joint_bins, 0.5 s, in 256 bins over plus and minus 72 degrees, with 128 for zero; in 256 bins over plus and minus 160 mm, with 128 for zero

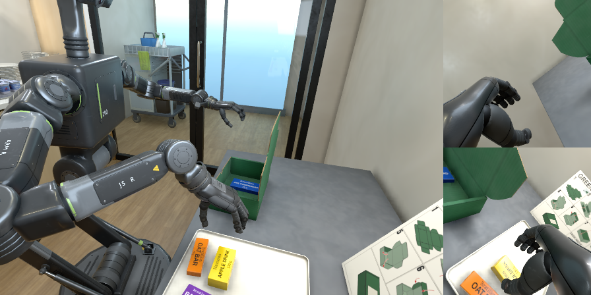R joints 39 67 -37 116 54 -68 34, 464 -321 121, 0 0 -100, 99 12 0, 63, tips 15 8 125, 21 85 126, 4 85 126, -12 86 122, -27 88 110. L joints 6 67 -11 107 58 -15 8, 527 358 147, 59 -19 -79, -75 25 -62, 54, tips 15 -12 124, 21 -81 125, 4 -82 125, -12 -82 122, -28 -84 109. Torso joints 297. Base. Camera 450 -799 557, 1 90 -43, 100 1 5

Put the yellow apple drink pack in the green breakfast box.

125 125 128 124 111 119 156 165 128 128 128 128 128 128 128 128 128 128 128 128 128 128 128 128 128 128 128 128 128 128 145 128 128 128 128 128 128 128 128 128 128 128 128 128 128 128 128 128 128 128
